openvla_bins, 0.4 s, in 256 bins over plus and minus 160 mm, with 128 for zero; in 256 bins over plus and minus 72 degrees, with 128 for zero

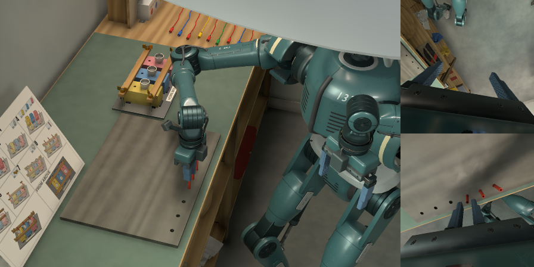R -30 113 1770, -3 75 66, 42 -59 69, 20. L 315 117 1379, -4 75 66, 57 56 -60, 110. Base. Camera 1336, 4 -75 -66

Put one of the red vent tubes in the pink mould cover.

128 143 141 128 128 128 46 128 128 128 128 128 128 255 128 128 128
